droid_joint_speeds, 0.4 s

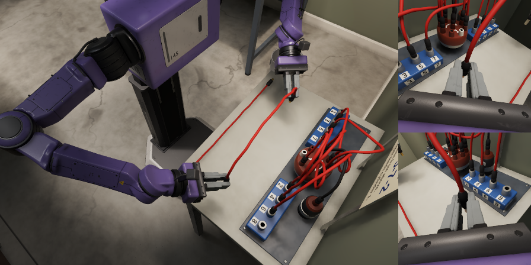R joints 115 90 49 120 133 30 -75, 498 -243 162, 52 74 -43, 82 -58 0, 14. L joints 111 79 50 137 32 19 42, 469 137 164, 62 -64 -46, -72 -69 0, 14. Torso joints 781. Base. Camera 645 -455 867, -37 34 -86, 73 69 -4

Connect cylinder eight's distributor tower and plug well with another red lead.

[-0.01, -0.35, -0.17, -0.18, -0.14, -0.80, 0.87, 1.00, -0.36, -0.79, 0.41, -0.27, -0.87, 1.13, 0.77, 1.00, 0.000, 0.000, 0.000, 0.000]
